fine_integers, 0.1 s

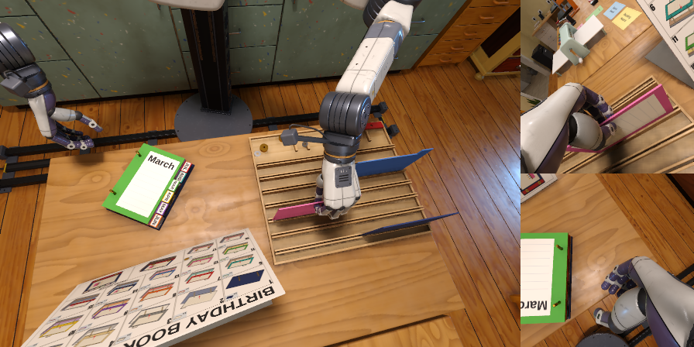R 529 -153 102, -16 59 -79, 67 -52 -53, 31, tips 15 24 124, 21 70 125, 4 70 125, -13 71 121, -27 73 109. L 638 431 130, 0 0 -100, -96 -29 0, 0, tips 17 -43 122, 23 -55 123, 4 -55 123, -13 -57 122, -28 -59 109. Base. Camera 815 269 656, -40 3 -92, -11 99 8
52894,-15258,10190,-22856,-9752,-1117,3093,1509,2399,12408,2092,6954,12500,388,7029,12509,-1262,7065,12145,-2736,7271,10901,63768,43109,12958,-25215,18690,45,0,1738,-4311,12181,2289,-5529,12337,415,-5533,12297,-1289,-5722,12198,-2768,-5922,10926,0,0,0

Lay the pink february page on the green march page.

52879,-15270,10202,-22849,-9752,-1127,3080,1506,2406,12408,2088,6963,12485,390,7025,12512,-1260,7068,12142,-2727,7270,10903,63769,43109,16158,-25232,18667,33,0,2066,-6695,10868,2105,-4427,11842,483,-4520,11731,-1289,-5709,12197,-2763,-5917,10927,-1,1,1
